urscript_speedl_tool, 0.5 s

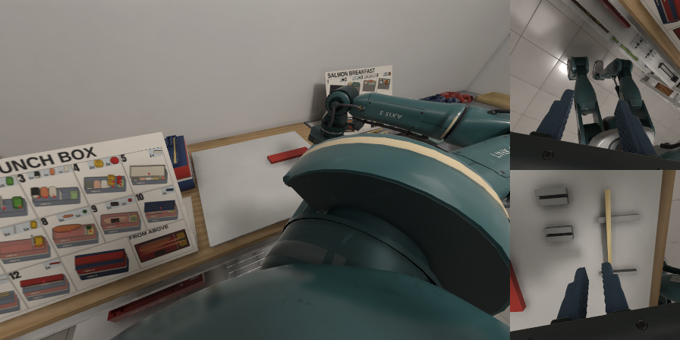R 214 362 428, -1 100 0, 51 0 -86, 18. L -343 226 -119, 19 96 19, 67 -27 69, 50. Base. Head -53 42. Camera 447, 0 67 74, 100 0 0

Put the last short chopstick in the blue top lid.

speedl(in_tool([0.080, 0.056, 0.043, 0.00, 0.00, 0.28]), a=5) # right
rq_move(213) # right
speedl(in_tool([0.000, 0.000, 0.000, 0.00, 0.00, 0.00]), a=5) # left
rq_move(139) # left
set_base([0.000, 0.000, 0.000])
set_head([0.00, 0.00])
